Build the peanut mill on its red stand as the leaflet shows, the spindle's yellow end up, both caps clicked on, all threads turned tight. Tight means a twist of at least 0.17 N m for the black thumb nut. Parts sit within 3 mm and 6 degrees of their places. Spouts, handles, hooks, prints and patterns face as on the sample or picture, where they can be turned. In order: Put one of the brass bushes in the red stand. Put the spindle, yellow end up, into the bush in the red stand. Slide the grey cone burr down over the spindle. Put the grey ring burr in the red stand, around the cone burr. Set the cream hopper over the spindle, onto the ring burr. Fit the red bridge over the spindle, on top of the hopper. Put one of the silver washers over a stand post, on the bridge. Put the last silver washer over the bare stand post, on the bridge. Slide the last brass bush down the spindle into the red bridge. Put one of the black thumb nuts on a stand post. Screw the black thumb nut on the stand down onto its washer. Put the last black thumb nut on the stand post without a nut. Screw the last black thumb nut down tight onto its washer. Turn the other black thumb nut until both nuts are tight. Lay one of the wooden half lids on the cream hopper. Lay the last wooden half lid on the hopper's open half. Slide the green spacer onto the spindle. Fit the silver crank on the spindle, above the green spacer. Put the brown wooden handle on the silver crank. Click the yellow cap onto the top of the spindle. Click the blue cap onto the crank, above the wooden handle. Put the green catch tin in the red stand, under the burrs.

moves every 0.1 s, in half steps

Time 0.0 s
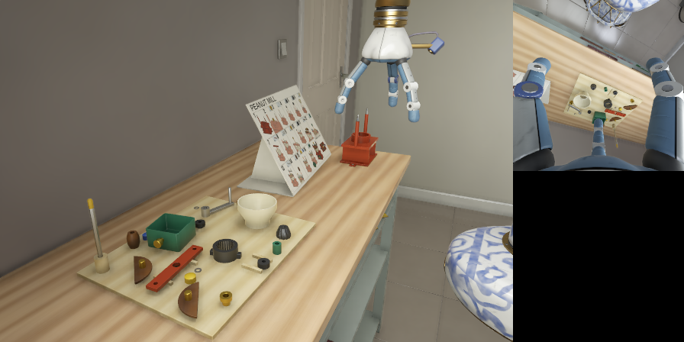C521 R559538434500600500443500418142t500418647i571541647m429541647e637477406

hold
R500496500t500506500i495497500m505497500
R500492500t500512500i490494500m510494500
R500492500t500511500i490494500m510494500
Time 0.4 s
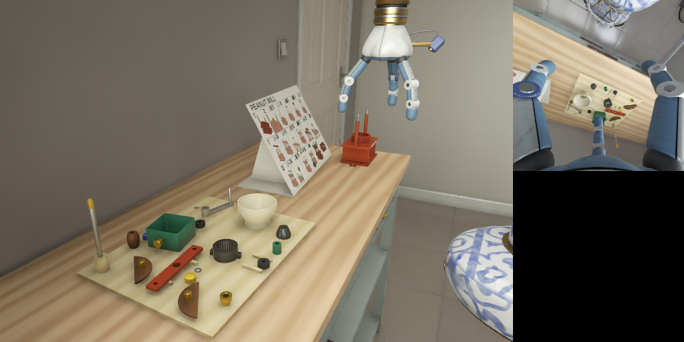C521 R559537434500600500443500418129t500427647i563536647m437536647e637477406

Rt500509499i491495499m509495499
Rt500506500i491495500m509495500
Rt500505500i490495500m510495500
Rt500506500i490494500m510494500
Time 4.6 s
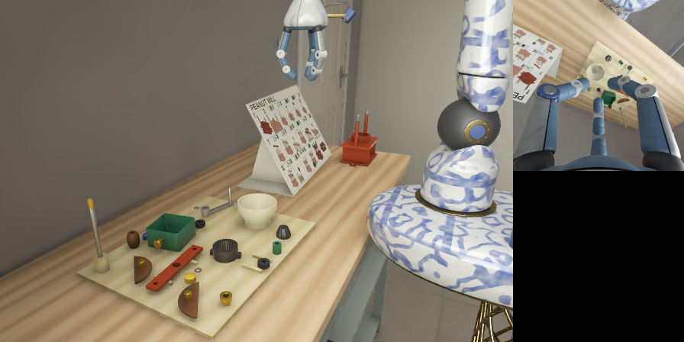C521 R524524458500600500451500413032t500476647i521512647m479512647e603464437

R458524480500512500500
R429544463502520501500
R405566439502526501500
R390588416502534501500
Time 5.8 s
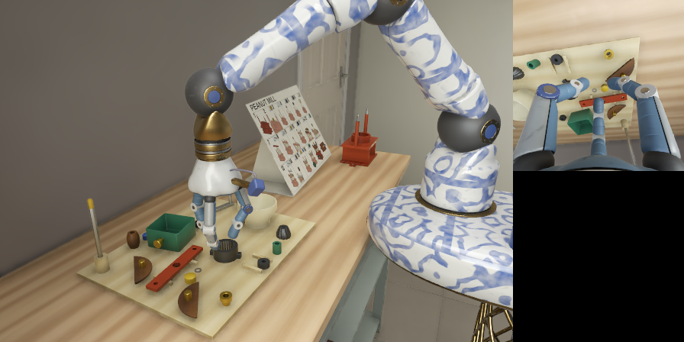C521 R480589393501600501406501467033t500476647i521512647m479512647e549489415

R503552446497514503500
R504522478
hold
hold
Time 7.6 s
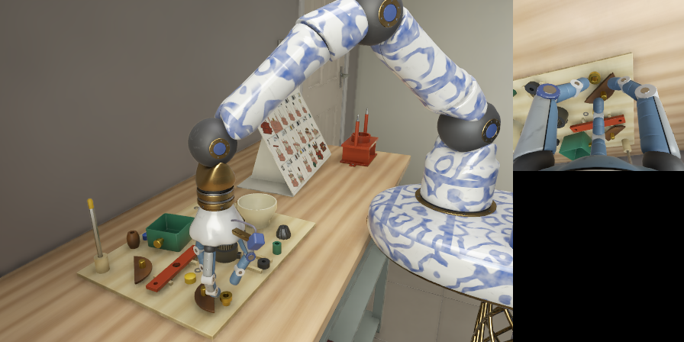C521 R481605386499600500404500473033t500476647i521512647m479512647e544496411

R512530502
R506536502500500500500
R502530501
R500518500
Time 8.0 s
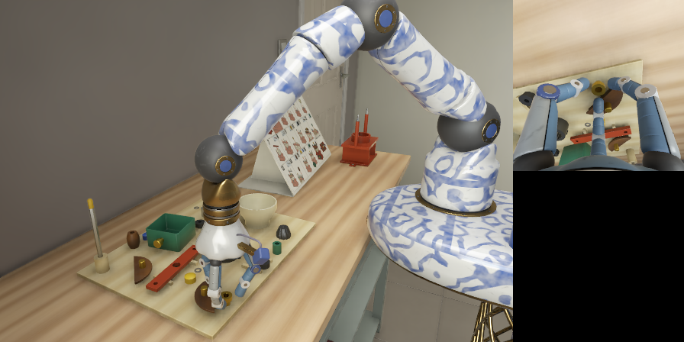C521 R483612386500600500404500474033t500476647i521512647m479512647e543498410

hold
hold
Rt500503500i498498500m502499500
R502500501t500505500i496497500m504498500
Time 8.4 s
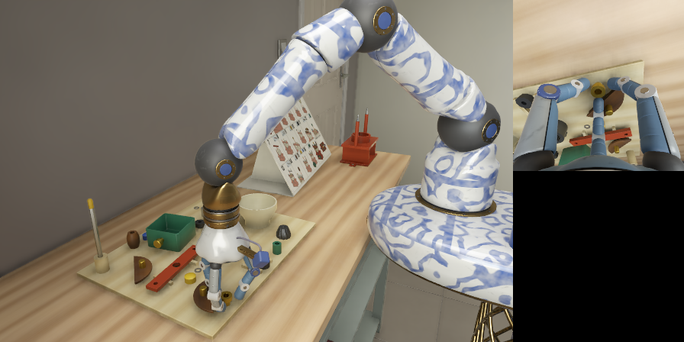C521 R483612386500600499404499474030t500477647i520511647m480512647e542498410

Rt500505500i496497500m504497500
Rt500505500i495498500m504497500
Rt500505500i495498500m504497500
Rt500505500i495498500m505498500
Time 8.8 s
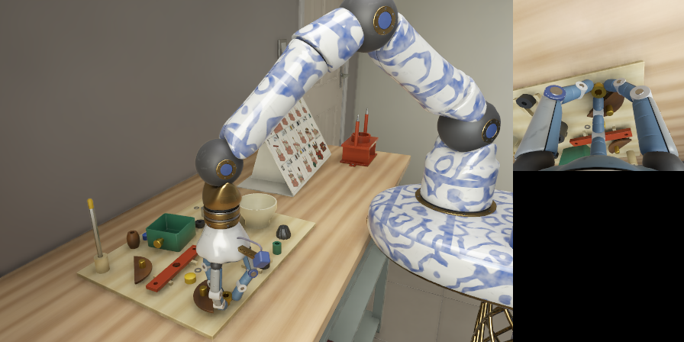C521 R483612386500600499404499474020t500483647i516509647m484509647e542498410

Rt500501499i498499499m502499499
Rt500505497i492495495m508496495
Rt500510495i486492492m514492492
Rt500513494i483490490m517491490
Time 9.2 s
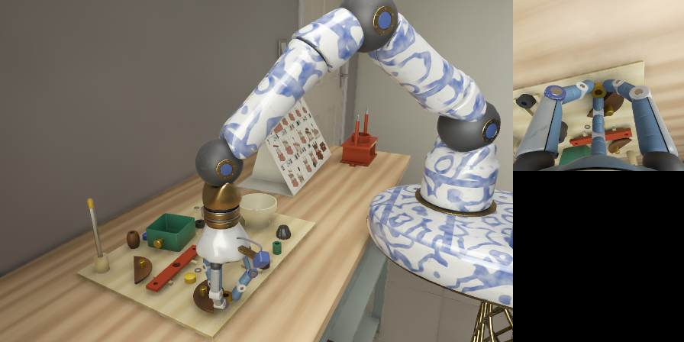C521 R483612386500600499404499474017t500484646i515508646m485508646e542498410

R500498500i484491491m516491491
R500490500
R500480500
R500464500
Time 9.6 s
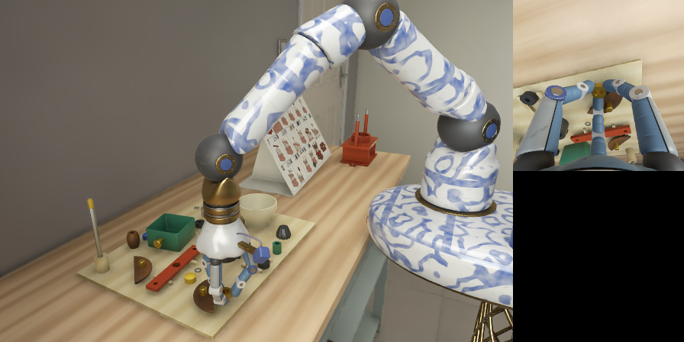C521 R483609386500600499404500474016t500485646i515508646m485508646e543497410

R500452500
R501458503
R499470502
R500484500
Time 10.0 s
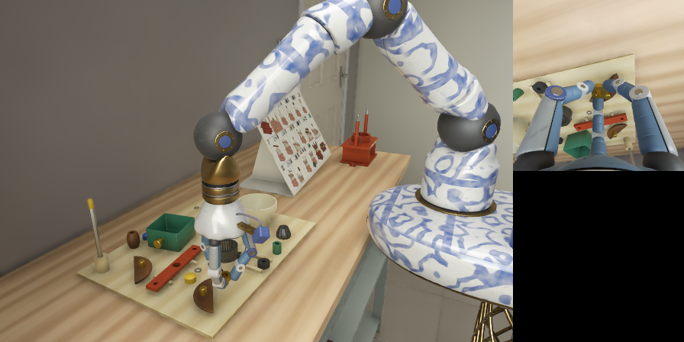C521 R482601386499600499404499474016t500485646i515508646m485508646e546493412

hold
hold
hold
R502490505
R506478513500502500500i483492491m516492492
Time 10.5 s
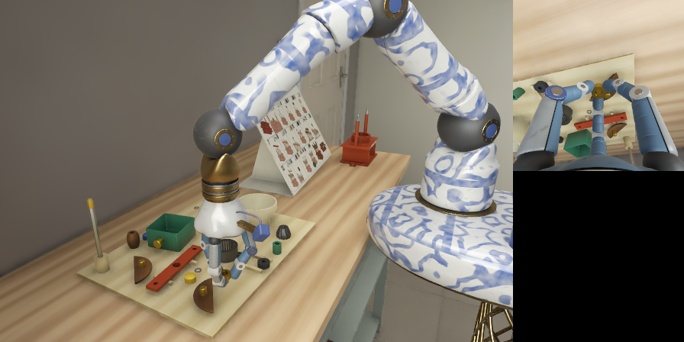C521 R483600386500600499404499474016t500485646i515508646m485508646e547492412

R515466535500506500500
R523458558501508498500
R536456582501510498500
R542456599500512500500
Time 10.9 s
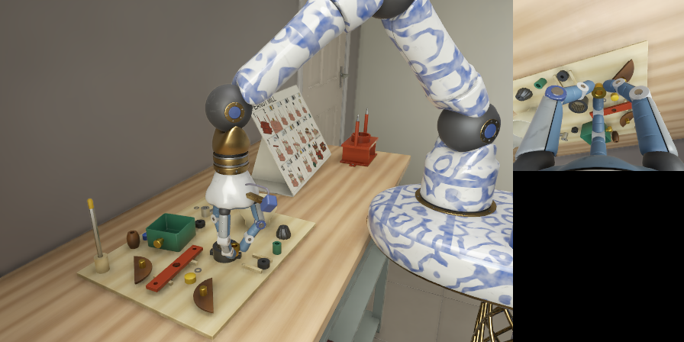C521 R488592398500600500402500479016t500485646i514508646m485508646e554484419

R546460607500512500500
R546462611501512498500
R546466611501512498500
R548468612501512498500
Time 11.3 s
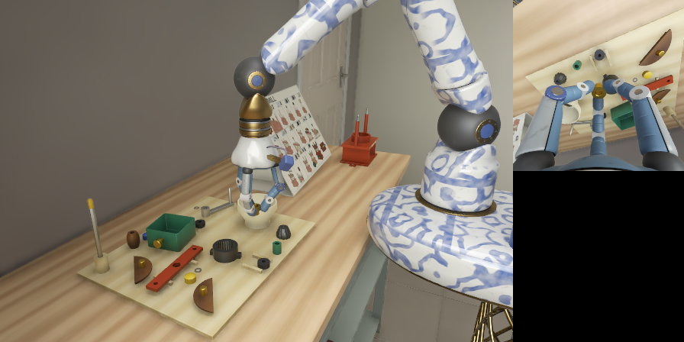C521 R498584422499600499401499488016t500485646i514508646m485508646e566474430

R548470612501512498500
R548474612501510498500
R548476612501510498500
R551476611501512498500
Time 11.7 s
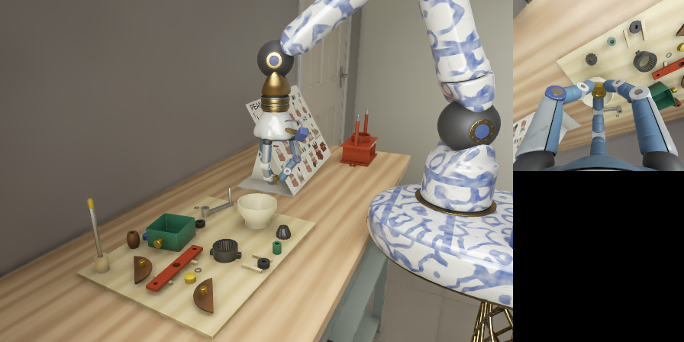C521 R507578444499600499400499496016t500485646i514508646m485508646e576469437

R551478609501512498500
R552478611501510498500
R554480612501510498500
R555482610501510498500
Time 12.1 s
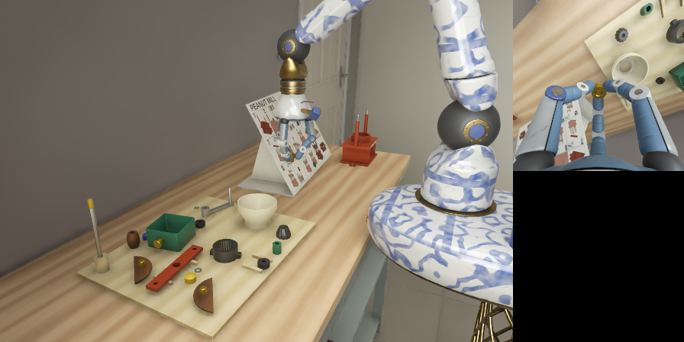C521 R520573471500600498400500505016t500485646i514508646m485508646e584467442

R558482609501510498500
R558482609503510499500
R560482608503510499500
R562484608501512498500
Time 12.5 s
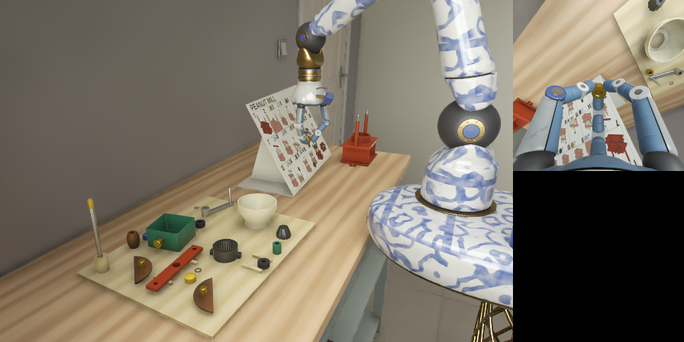C521 R532569492500600498401500512016t500485646i514508646m485508646e586467447

R561486606501512498500
R561486606503510499500
R565486605503510499500t500511495m517492491
R566488604501512498500e481516540
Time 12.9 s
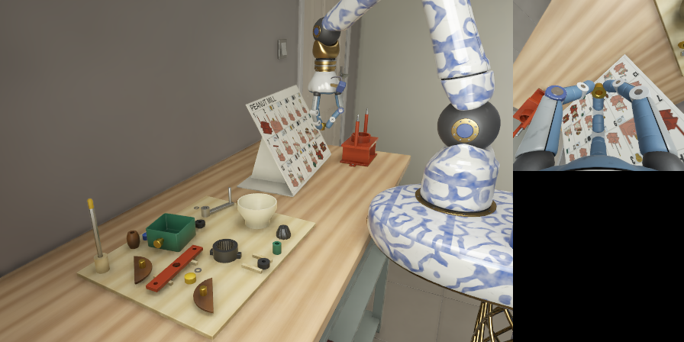C521 R546566516500600498402500520016t500485646i514508646m485508646e585469455

R564490603501512498500
R566490604503510499500
R568490604503510499500
R570492605503512499500
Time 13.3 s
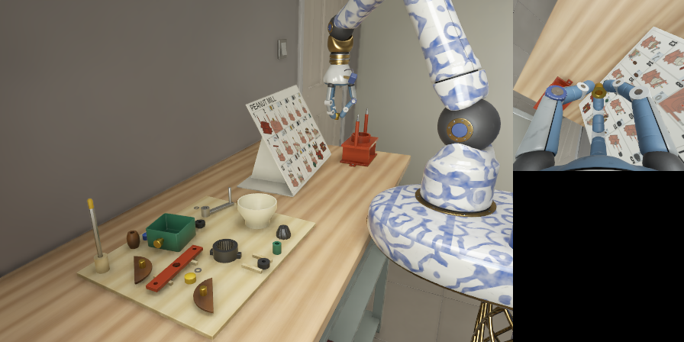C521 R562564541501600498404501529016t500485646i514508646m485508646e581474467

R570496605503512499500
R569498600502512501500
R570502603500514500500
R569508602501512498500
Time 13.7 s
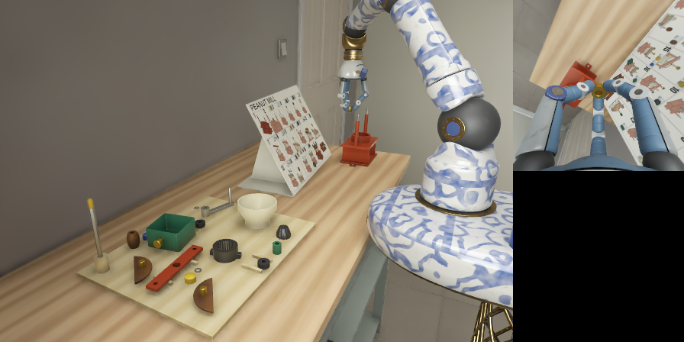C521 R578563564501600497408502538016t500485646i514508646m485508646e582485485

R568516604503512499500
R564524597503512499500
R554538580503512499500
R540552564502510501500
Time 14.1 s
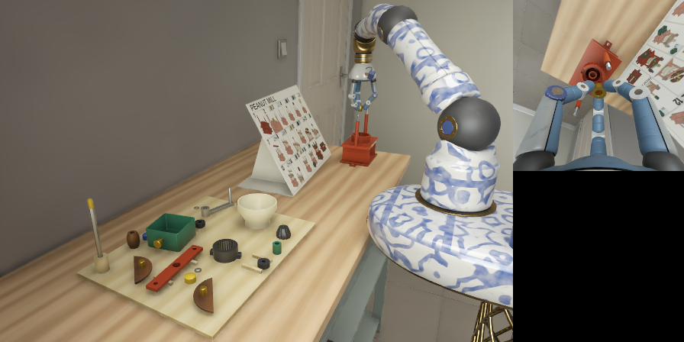C521 R591568583502600497411503545016t500485646i514508646m485508646e589503505

R522564538502506501500
R509574516502504501500
R500574504
R497568501
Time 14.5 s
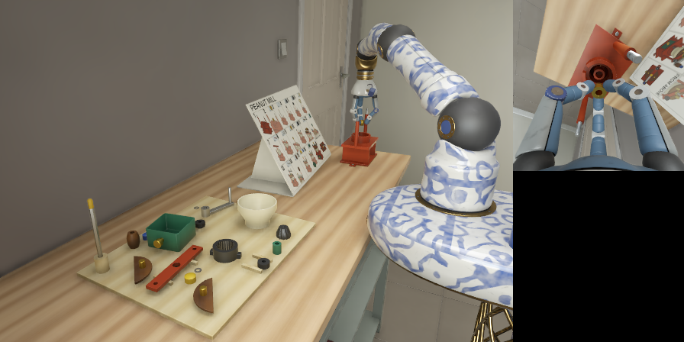C521 R596584590501600497413502549016t500485646i514508646m485508646e592512510

R498550499503500499500e485508501
R500528500e487506500
R500512500
R500504500
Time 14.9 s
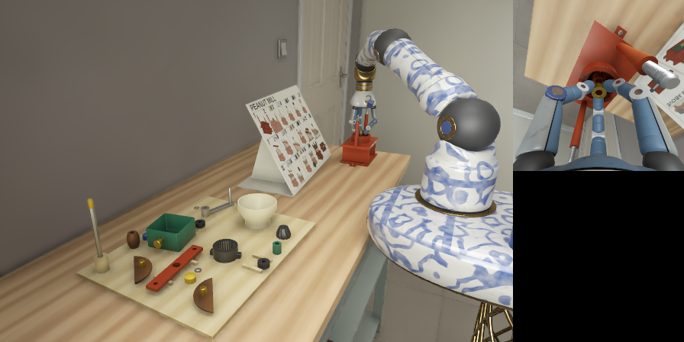C521 R596592590501600498413502549016t500485646i514508646m485508646e590514511

hold
R498500499
hold
hold
hold
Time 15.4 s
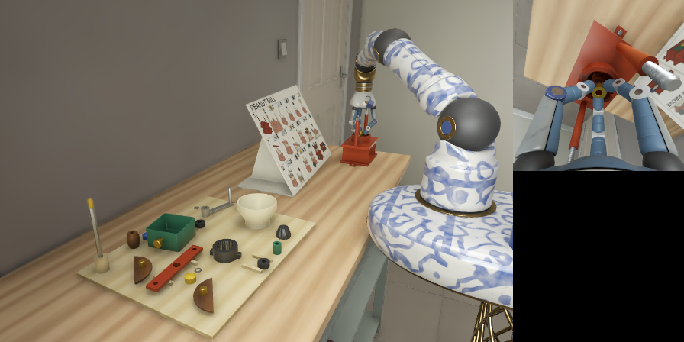C521 R596592590501600498413502549016t500485646i514508646m485508646e590514511

R502502494503500503500
R502504490505500504500
R501504492
R500506500
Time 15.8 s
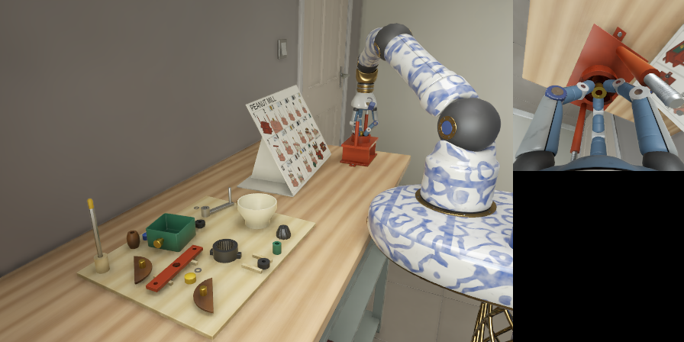C521 R596593589500600501413499549016t500485646i514508646m485508646e589511509

R500506504i483492491m518493491
R500504504
R500506500
R500506500
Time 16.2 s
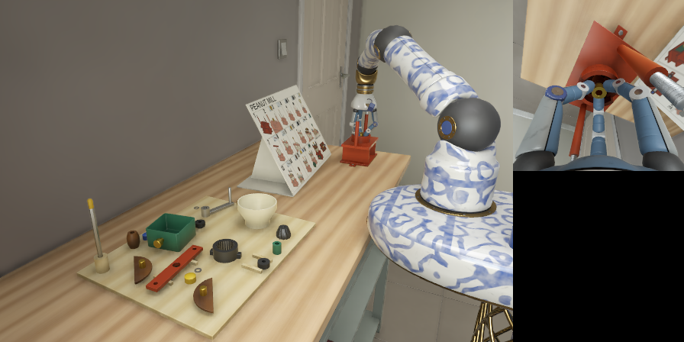C521 R596594589500600501413499549016t500485646i514508646m485509646e589512510

hold
hold
Rt500505498i491496496m509496496
Rt500501500i499500500m501500500
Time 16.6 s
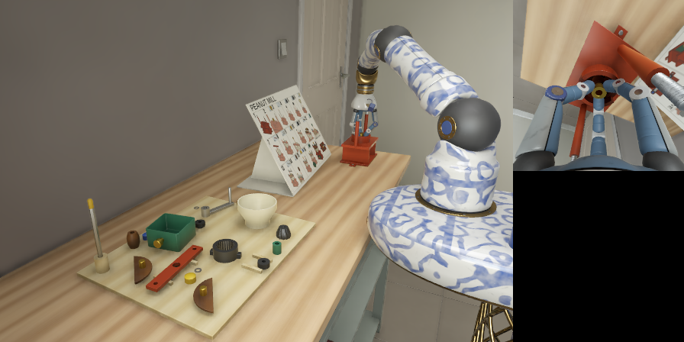C521 R596594589499600501413499549017t500485646i514509646m485509646e590512510

Rt500499500i501500500m499501500
Rt500499499i502501500m499501500
R498506499t500498499i502501500m498502500
Rt500498499i503502500m497502500
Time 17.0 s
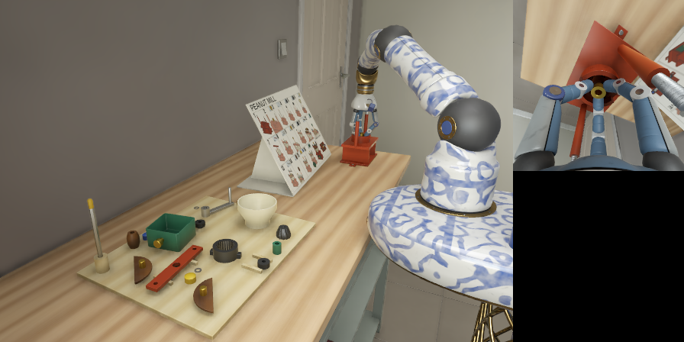C521 R596594589499600501413499549019t500482646i514509646m484509646e589512510

Ri504502501
Ri505503501m496503501
R498500499
R498492499i506504502m496504502
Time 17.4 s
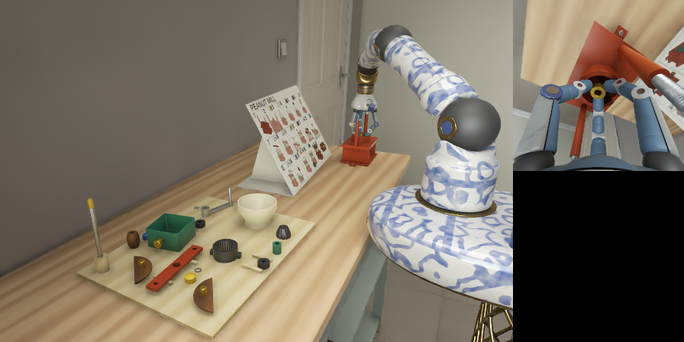C521 R596594589499600501413499549021t500481646i515509645m483509645e589512510

R497484501m496504502
R499480502498500499500i504503502
R499484502i501500501m501499500
R500492500t500499501i499499500
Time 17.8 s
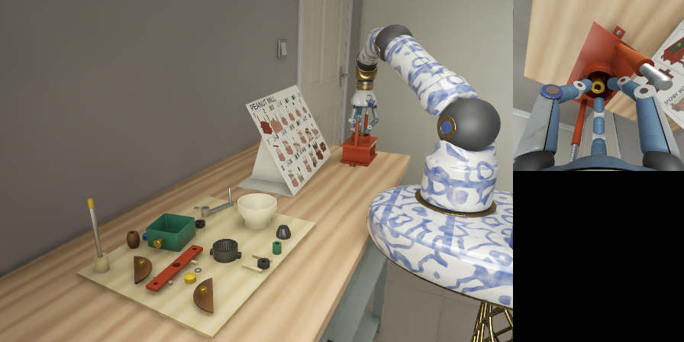C521 R596591590500600500413500549028t500481646i520512647m480513647e590511510

Ri498498499
Rt500499501
Rt500504501i495497500m505497500
Rt500505500
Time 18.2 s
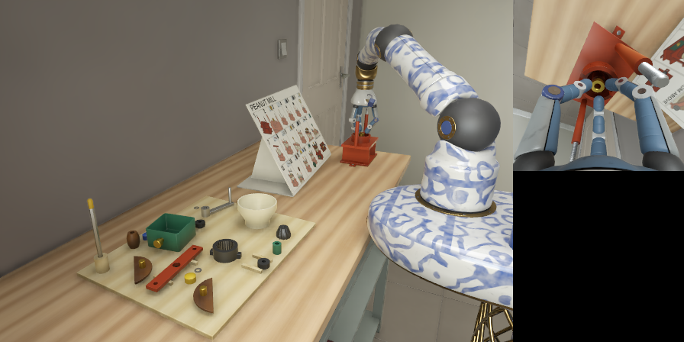C521 R596591590500600500413500549022t500482647i517510647m484510647e590511510

R500500500t500506500i496498500m505496500
Rt500506500i495497500m505496500
Rt500505500i495497500m505497500
Rt500506500i495497500m506497500
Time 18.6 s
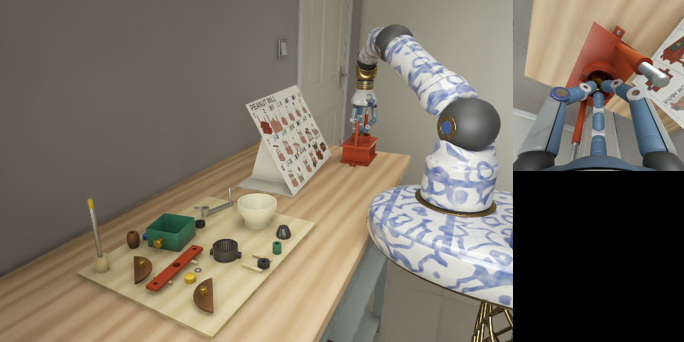C521 R596591590500600500413500549009t500489647i511507647m489506647e590511510

Rt500506499i495497499m506497499
Rt500506499i495497499m501499499
R500506500t500504500i495497500
R500516500
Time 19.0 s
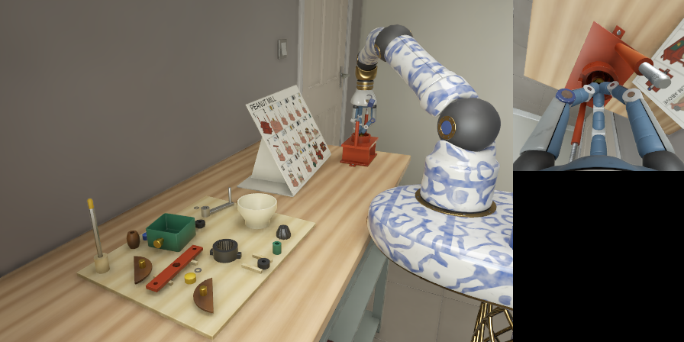C521 R596591590500600500413500549001t500494647i507505647m491506647e590512510

R500524500t500502499i498498498m504497498
R500526500t500509494i489492492m514491492
R501526498t500505496i494495495m510494495
R501530498m510494495
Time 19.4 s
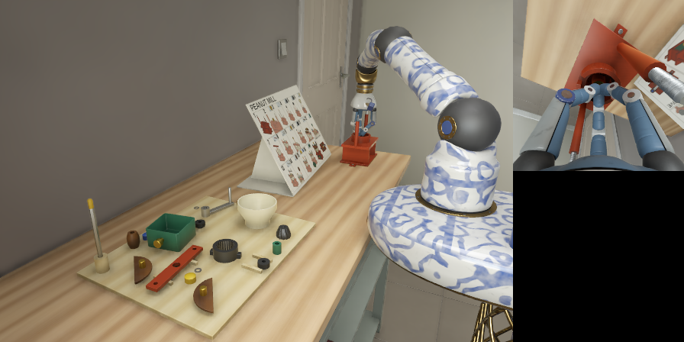C521 R596594590500600501413499549000t500495645i505505646m490506647e590513510

R499534497t500505498i494494496m511493494
R499538497t500506498i492494496m512493494
R499540497t500507497i491493495m513492493
Ri491492494m514491492
Rt500508496i490491493m515491491
Ri489491493m516490491
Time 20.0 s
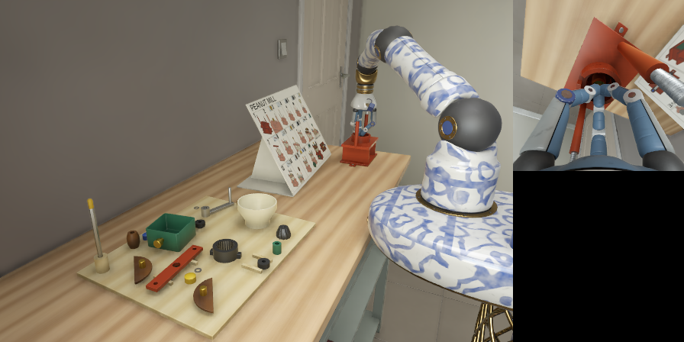C521 R596594590500600502413499549000t500497644i504506645m491506646e590512510

Rt500509495i488490492m516490490
R500534496i487489491m517489489
R500526496t500510495i486489491m518488489
R498508495t500511494i485488490m519488488
R498484495i484487489m520487487
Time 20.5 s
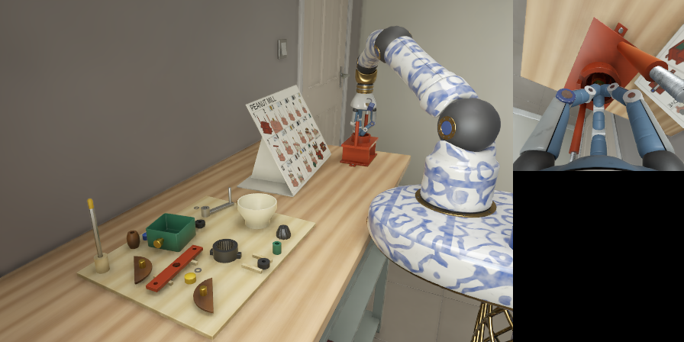C521 R596594590500600501413499549000t500496645i504506645m492505647e590512510

R500462494t500513492i484487487m521487485
R505450491t500514491i482487486m521487484
R519456490t500515490i481487485m522488484
R537468480t500516490i480486484m522487483
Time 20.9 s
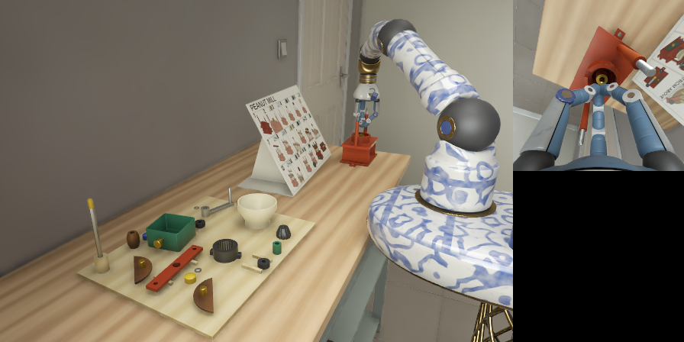C521 R598584588500600500413500549000t500496645i504505645m493504646e591508508

R547476473t500517489i480486483m523487482
R547482471i479485482m524486481
R538490478t500518488i478485481m525486480
R526498486t500513492i484488488m519489487
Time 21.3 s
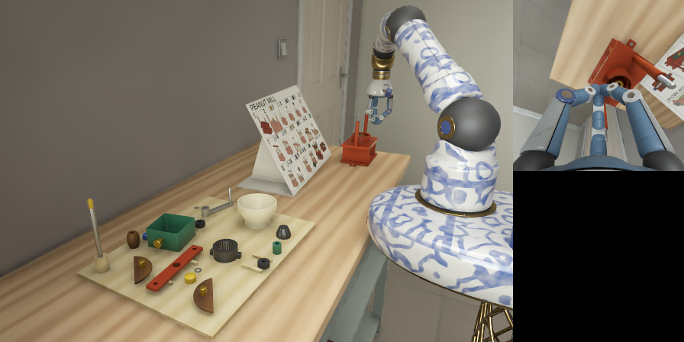C521 R607581583500600500413500549000t500496645i504505645m493504646e594501504

R513502494t500506496i492493494m511494493
R503502497t500499499i500498499m503499498
Rt500500499i500499499m503499498
hold
hold
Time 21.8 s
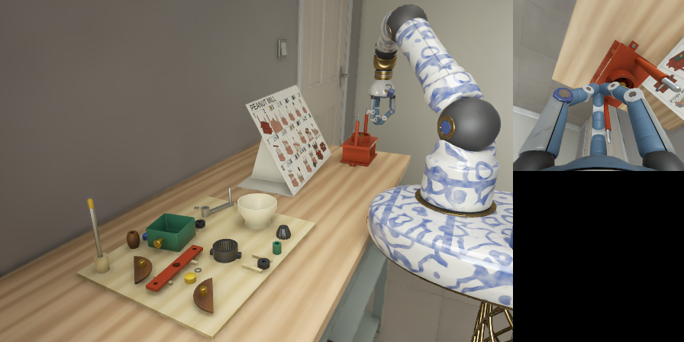C521 R609581582500600500413500549000t500493645i506505645m492504646e595500504

Rt500500501i500499501m503499500 B500502500
R500500500 B500508500
Rt500501501i499499501m503499500 B501517500
Rt500502500i497498500 B502527500
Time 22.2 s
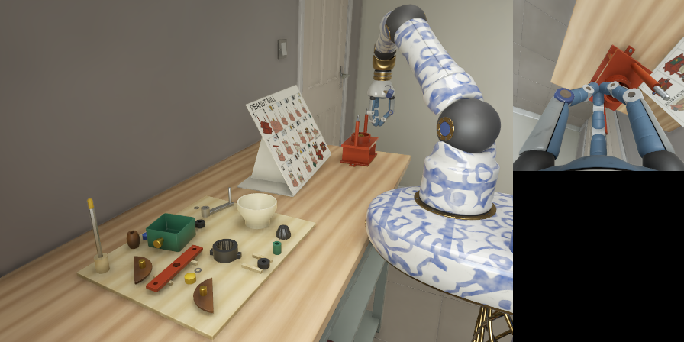C521 R606582578500600500413500549001t500493647i507505647m492504648e593500501

Rt500502498i497498498m505498497 B502535500
Rt500503498i496497497m506497496 B502542500
B500496500
Rm506497497
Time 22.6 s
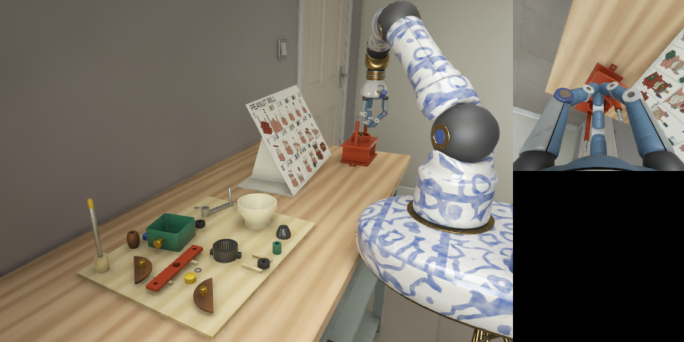C521 R593577567500600502411499546000t500493646i506505646m493504647e584500491

hold
hold
hold
Ri496497498
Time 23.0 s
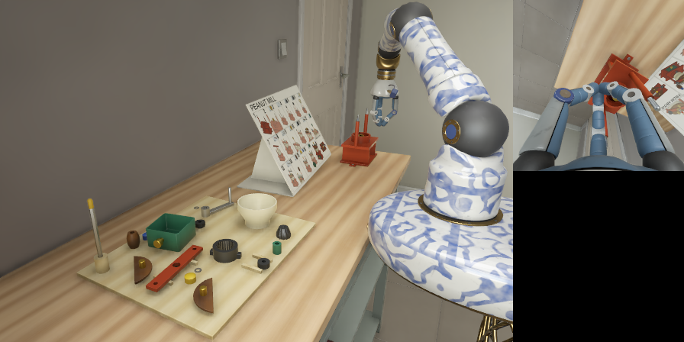C521 R607581573499600500413499550000t500493646i507505646m493504647e591500496

hold
hold
hold
hold
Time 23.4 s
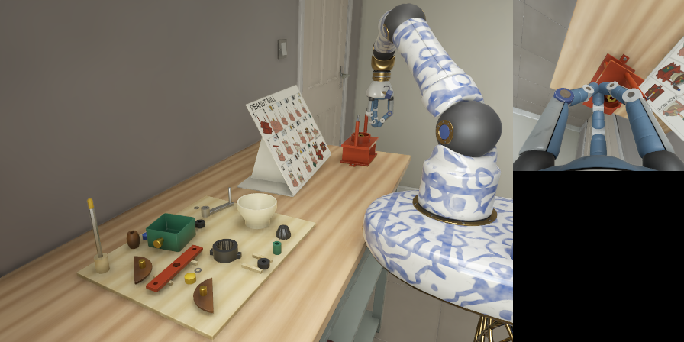C521 R604581574500600500413500549000t500493646i507504646m493504647e590500495

B500500500
hold
hold
hold
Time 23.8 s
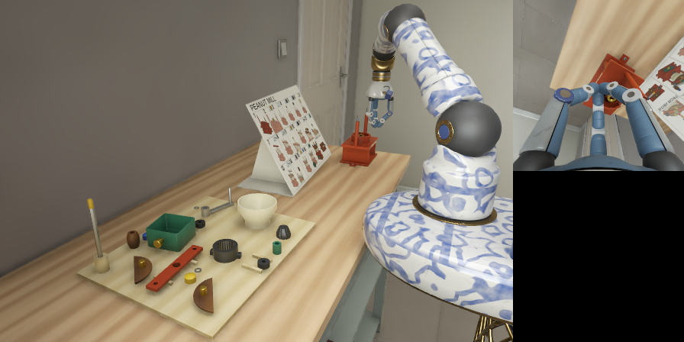C521 R604581574500600500413500549000t500493646i506504646m493504647e590500495

hold
hold
B496500500
B491500500
